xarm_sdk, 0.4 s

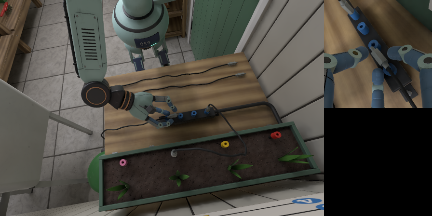R 557 -27 844, 29 74 -61, 33 -67 -66, 32, tips 0 -24 147, 21 12 146, -21 12 146. Base. Camera 747 -68 1353, -40 4 -92, 28 96 -8
arm.set_servo_cartesian([556.8, -26.8, 843.6, -132.4, -26.0, 0.4])
arm.set_gripper_position(189)
arm.move_thumb(0.0, -23.6, 146.8)
arm.move_index(20.5, 11.9, 146.4)
arm.move_middle(-20.8, 11.9, 146.4)
base.move(0.0, 0.0, 0.0)

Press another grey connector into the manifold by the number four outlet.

arm.set_servo_cartesian([557.7, -23.7, 840.7, -132.4, -26.0, 0.4])
arm.move_thumb(0.0, -23.9, 146.9)
arm.move_index(20.8, 12.2, 146.5)
arm.move_middle(-20.3, 11.9, 146.9)
base.move(-0.1, 0.0, 0.0)
